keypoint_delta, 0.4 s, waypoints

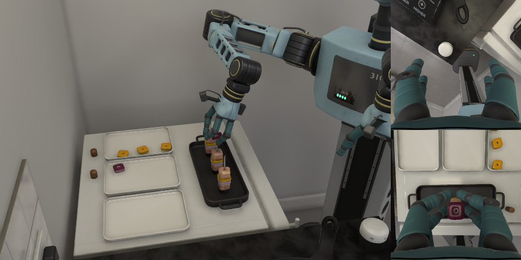R 41 689 993, -40 91 -7, -18 0 98, 5, tips 19 -13 128, 19 8 127, -19 22 130, -19 -22 130. L 380 553 700, 0 100 0, -71 0 70, 112, tips 19 66 131, 19 -66 131, -19 -66 131, -19 66 131. Base. Camera 837, -1 56 83, 100 1 0

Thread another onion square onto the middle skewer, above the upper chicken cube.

R500501500501500496500500505t500500500i500502500m500487496r500513496 L499500500 B500500500
